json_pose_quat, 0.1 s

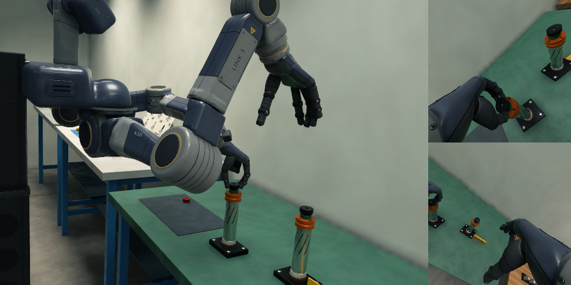R 375 -460 462, 0 0 -100, 100 0 0, 96, tips 15 -12 123, 21 106 124, 4 106 125, -13 107 122, -28 104 102. L 504 -139 214, 0 1 -100, -99 14 0, 28, tips 16 -23 124, 25 -65 125, 7 -65 125, -10 -40 59, -21 -40 53. Base. Camera -160 -1034 549, 53 83 -19, 85 -53 8
{"right": {"position": [0.375, -0.460, 0.462], "rotation": [0.002, -0.707, -0.707, 0.000], "gripper": 0.096, "thumb": [0.015, -0.012, 0.123], "index": [0.021, 0.106, 0.124], "middle": [0.004, 0.106, 0.125], "ring": [-0.013, 0.107, 0.122], "little": [-0.028, 0.104, 0.102]}, "left": {"position": [0.504, -0.139, 0.214], "rotation": [0.003, -0.657, 0.753, 0.005], "gripper": 0.028, "thumb": [0.016, -0.023, 0.124], "index": [0.025, -0.065, 0.125], "middle": [0.007, -0.065, 0.125], "ring": [-0.010, -0.040, 0.059], "little": [-0.021, -0.040, 0.053]}, "base": [0.000, 0.000, 0.000]}

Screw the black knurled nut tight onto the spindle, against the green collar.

{"right": {"position": [0.374, -0.460, 0.463]}, "left": {"position": [0.503, -0.138, 0.213], "rotation": [-0.002, -0.486, 0.874, 0.003], "gripper": 0.013, "thumb": [0.017, -0.049, 0.116], "index": [0.022, -0.050, 0.121], "middle": [0.006, -0.051, 0.119], "ring": [-0.010, -0.041, 0.057], "little": [-0.021, -0.040, 0.052]}}
